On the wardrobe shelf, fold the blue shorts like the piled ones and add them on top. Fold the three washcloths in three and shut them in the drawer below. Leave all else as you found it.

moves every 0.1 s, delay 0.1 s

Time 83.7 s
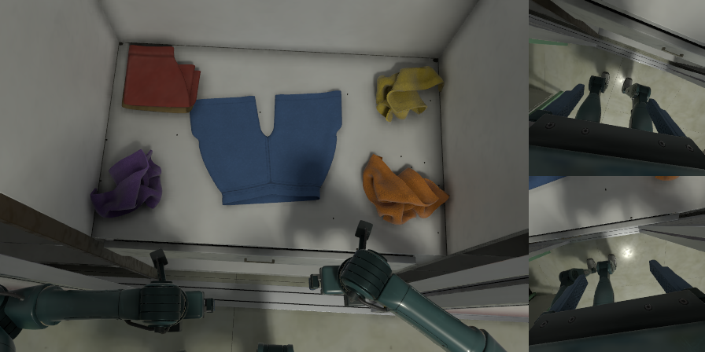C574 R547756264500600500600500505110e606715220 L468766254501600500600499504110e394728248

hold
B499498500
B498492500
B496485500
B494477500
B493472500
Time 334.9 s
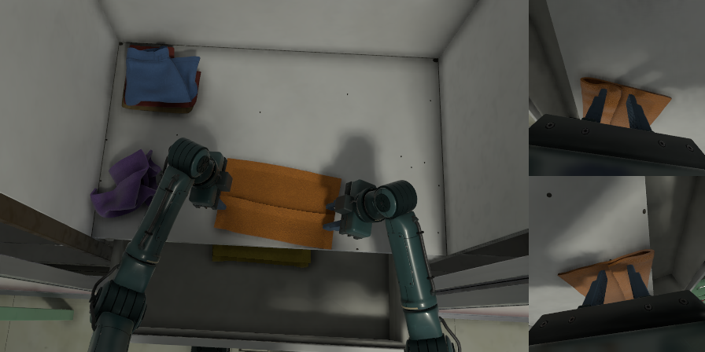C574 R543781304454589503482494402036e585750231 L486781314525596490517506598036e443742252

L500500500
hold
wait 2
R501497506501500497503 L502497505501500501503
R502494512501499494505 L504494510502500501506
R503492515500499492500 L505493514502500501500
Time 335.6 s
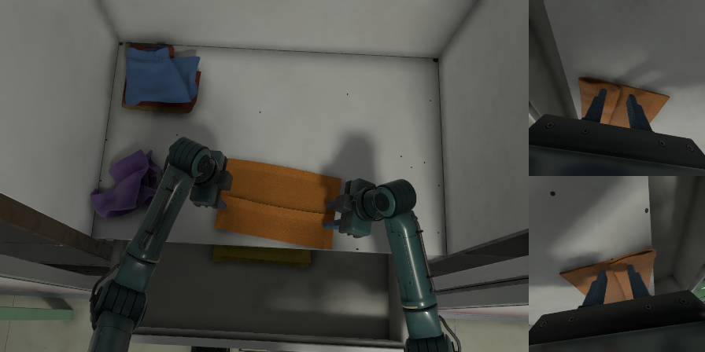C574 R543780305455589503482495402039e585750232 L487780315525596491517505598039e443742253

R503494515500500492503 L504495514502500502500
R502496516500500493500 L505496515502500502500
R502498516500499493500 L505498515502500501504
R502500516500499493500 L504500515501500501500
R502501516500500493500 L504501516501500502500
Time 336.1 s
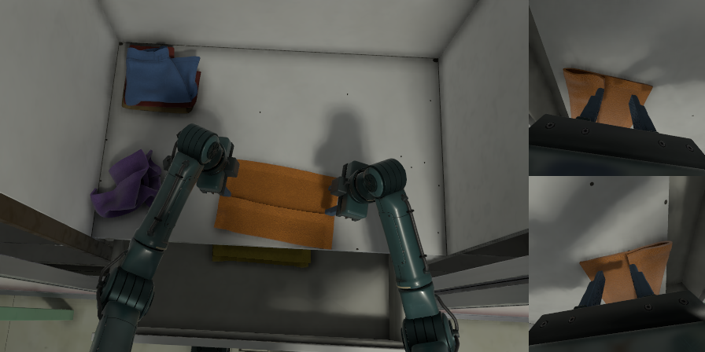C574 R544778313468595503483497402044e583745241 L489778323522597494517502599046e447737258

R502502517499500494500 L504502517501500503500
R502504518499500494504 L504504517501500503500
R502506519499500494500 L504506518501500502500
R502507517499500494500 L503506517501500502503
R501504511 L502504511
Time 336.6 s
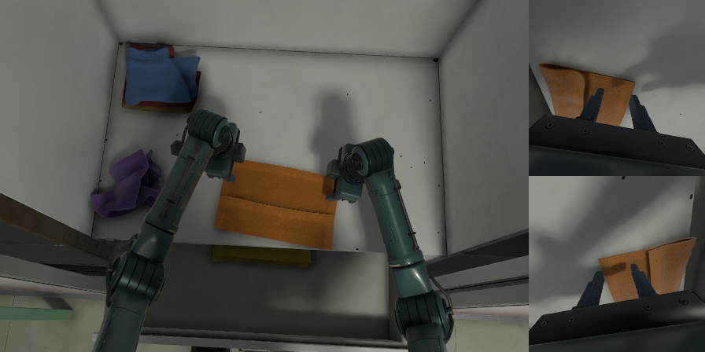C574 R545780322479598501483498402048e579739250 L492779332518598495517502599046e453730265

hold
R500500500
L500500500
hold
hold
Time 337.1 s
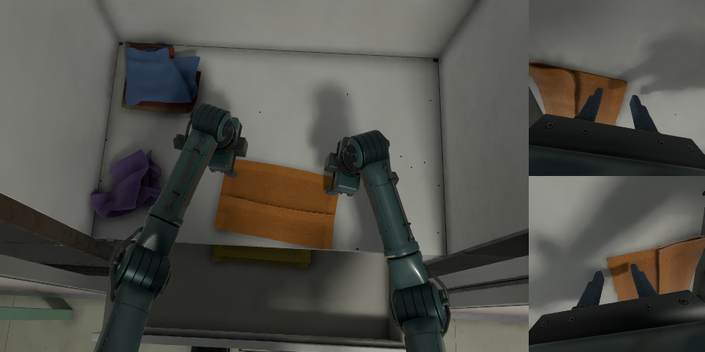C574 R546781325482598501483498402048e577737253 L492781334517598495517502599049e456727267

hold
R500505500 L500504500
R500509500 L500509500
R500512500 L500512500
R500511500500500499494 L500512500500501500493
R499506498 L500507498
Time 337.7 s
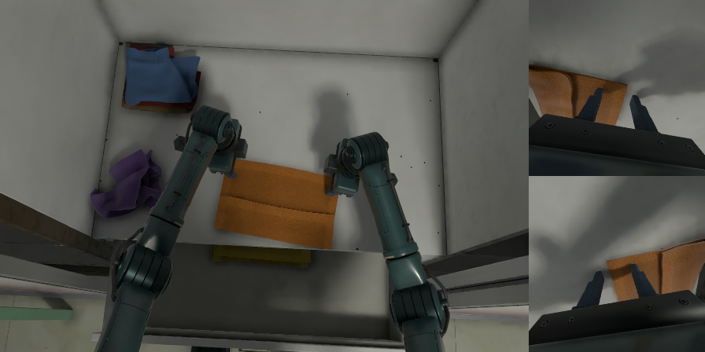C574 R546784325482598501482498402048e577737252 L492784334517598495517502599049e456727267

R499502497500500500488 L500502497500500500488
R500503497 L499501497
R500503497500500500493 L499501497500500500493
R500502496 L499501497
R500503497501500500494 L500501497500500500494
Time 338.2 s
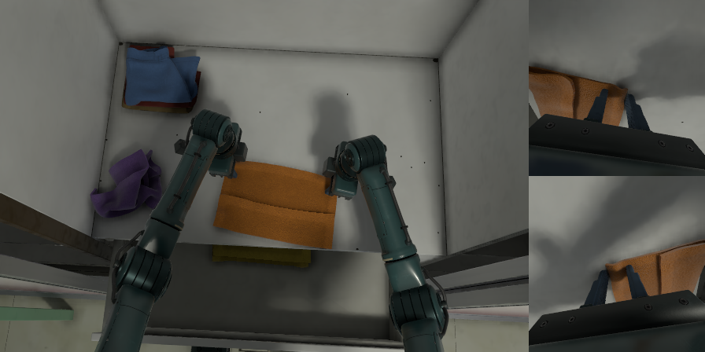C574 R545785324482598501483498402030e577738252 L492785333517598495517502598029e456729265

R500503496 L500501496
R500503496500500500494 L499501496500500500494
R500503496 L499501497
R500503496500500500494 L499501497500500500494
R500503495 L499501497
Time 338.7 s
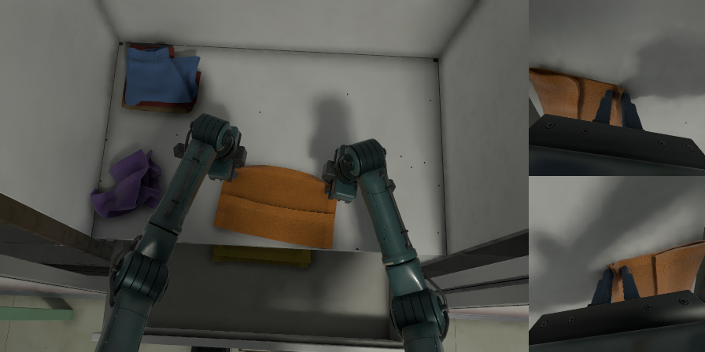C574 R545785322482598501483498401018e577740250 L492785331517598495517501598017e454731264

R500503496500500500496 L499501497500500500496
R500503496 L500501497e495501499
R501503496 L500501497
L500501498
hold
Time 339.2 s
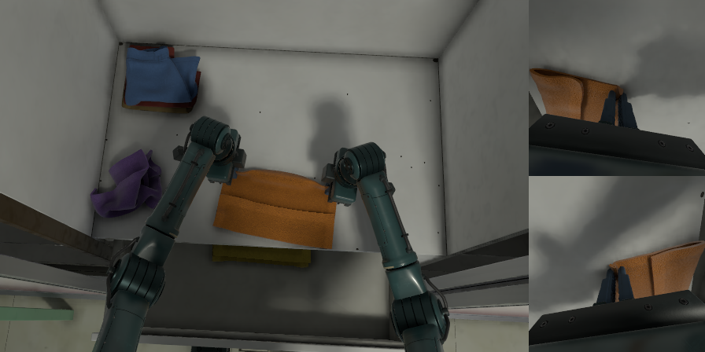C574 R545785321482598502483499401007e578741249 L491785330517598496517501598007e452732263

L500501499500500500496
hold
hold
hold
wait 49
R500498497502500499500 L500497499502500499500
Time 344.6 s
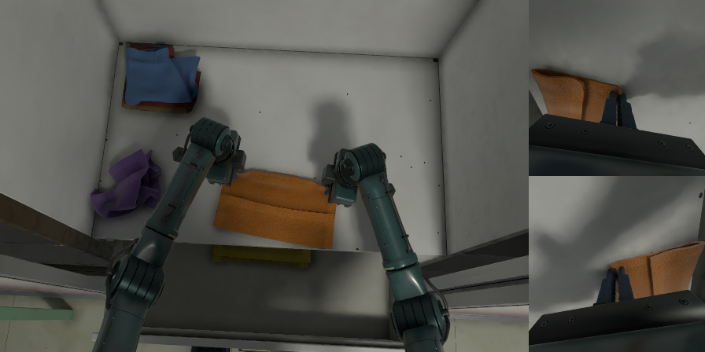C574 R545785320482598502483499401007e578741248 L491785329517598496518501598005e452733263

R500494495504500499500 L500492497504500499500
R500491494505500499495 L499490494505500498500
R499490494506501500500 L499490493505500498500
R499491494506500500500 L499491494505500498500
R499492493506500500500 L500491493506500498500
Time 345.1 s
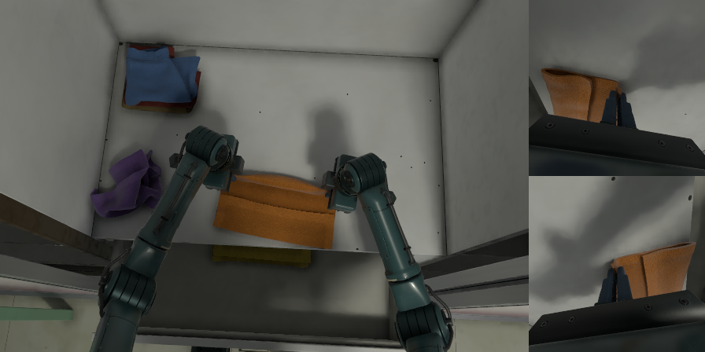C574 R544781317483598510482507402004e580744244 L491781327519598503517494598004e448737259

R499492493507500500500 L499492492507500498500
R498492492508500500500 L498492491507500497500
R498493491509500500500 L498492489508500497500
R498494490509499500500 L499493488508500497500
R498495489509499500500e511506483 L499496489508501497500
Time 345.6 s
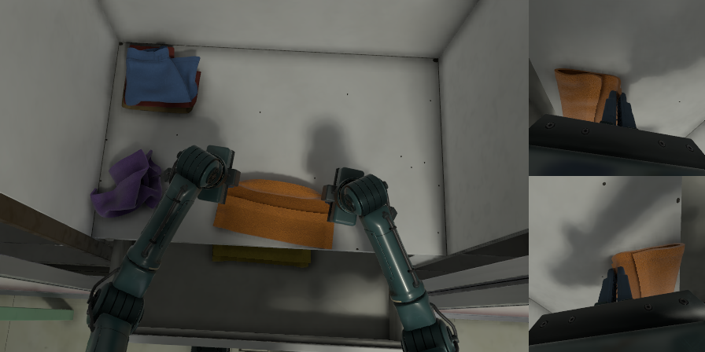C574 R544777313483596523483520404004e584748237 L490777322524596516517480597004e442743251

R499497490509500499500 L498497490508501496500
R499499490509500500500 L498499489509500496500
R498500490509499500500 L499500489509500497500
R498501490509499500500 L499502489508501497500
R498502491509499499500 L499502490508501497500
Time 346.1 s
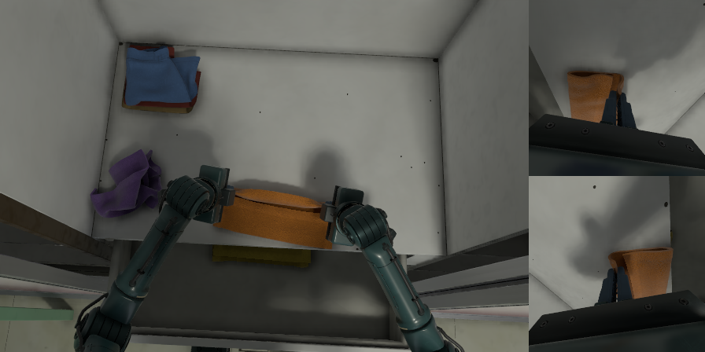C574 R543776307483591538484536408004e589751227 L489775316529591530516465592004e435749240

R499503491509499500500 L498502491508501497500
R498503492509499500500 L499502491508501497500
R499503493508500500500 L499503492508501497500
R499502493506500499500 L499504493507500498500
R499503494506499499500 L499504493506500498500
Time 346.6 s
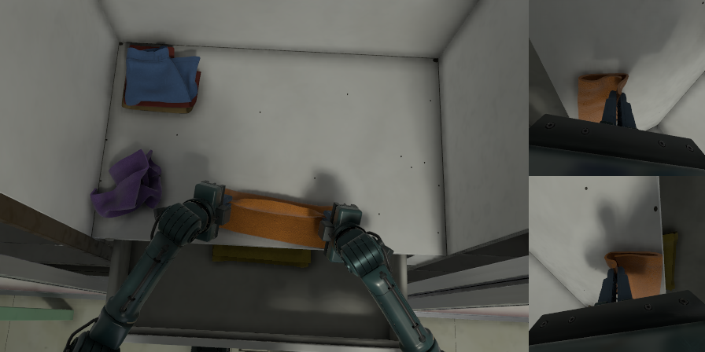C574 R542777303483584551484549414004e592753216 L488777311534584542515451586004e430753229

R499504494506499500500 L499504494505500498500
R499505494506500500500 L499504495505501498500
R499504495505500500500 L499504495505501499500
R499503497503499499500 L499503497504500499500
hold
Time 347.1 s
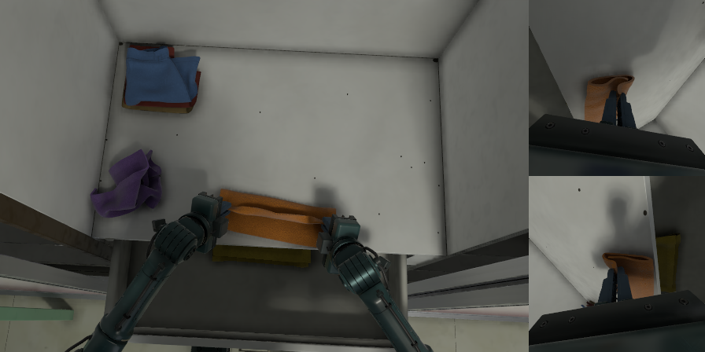C574 R541779300482579559485557419004e593754208 L488779308537579549514443581004e427754221

R500500501501500500500
hold
hold
R500500500
R500500499500500500510 L500500500499500500510
R500499497498500500506 L500498498498500500506
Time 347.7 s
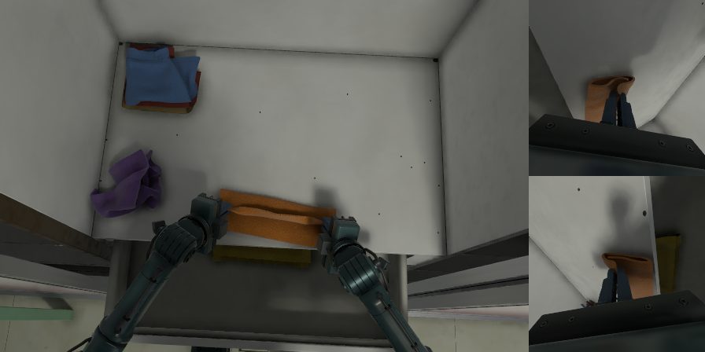C574 R541779300482579559486557419004e593754208 L488779308537578550514442581004e426754220

R500497495497500501511 L500497497497500501509
R499496494496500501500 L499497496497500501500
R499497493496500501518 L499497495496500501520
R499497493496500500500 L498497495496500501500
R499498493496500500510e502499503 L499497495496500501511
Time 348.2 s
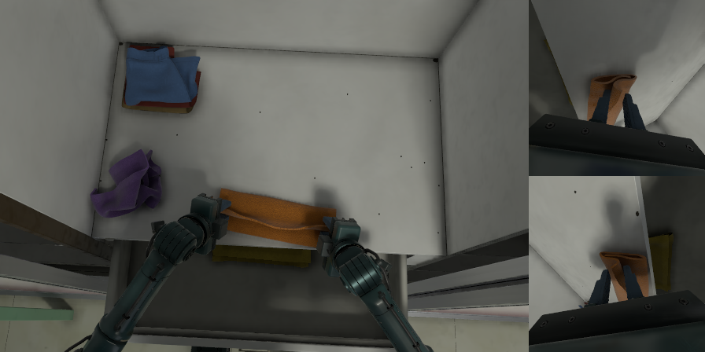C574 R541778298481581555485553416029e593754208 L487778306536581546514447584028e427754222

R498497493495500501500e502499504 L499498494495500501500
R499498493495500501509e500499504 L499498494494500501509
R498498493494500501500e499500503 L499498493494500501500
R498499493494500501510 L499499493494500501510
R498498492494500502500 L498499492494500501500e497498505
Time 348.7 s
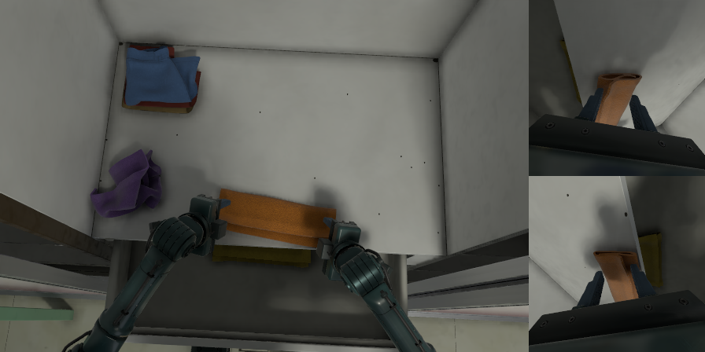C574 R540777294481586547485545412048e594754210 L487777303534586538515455588048e427753224

R499499492494501501510 L498499492494500501510
R499499492494501501500 L498499491494500501500
R499499493495500501500 L499499492495500501500
R499499495 L499499495
R499500498498500500500 L500500498499500500500
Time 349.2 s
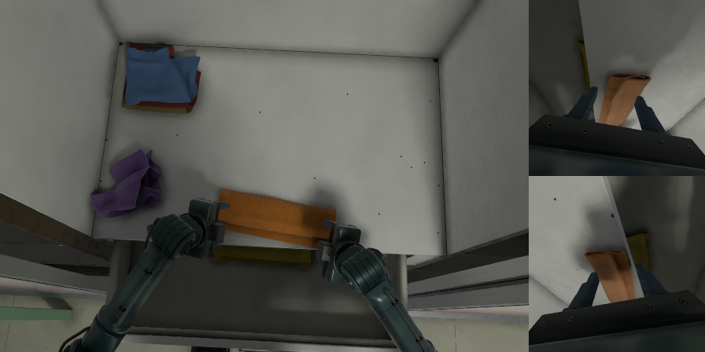C574 R540776290479590538483535408066e593754211 L486776299533590529516465592066e427753226

R499501500499500500500
R500500500
hold
L500499501e512505495
Le524510490
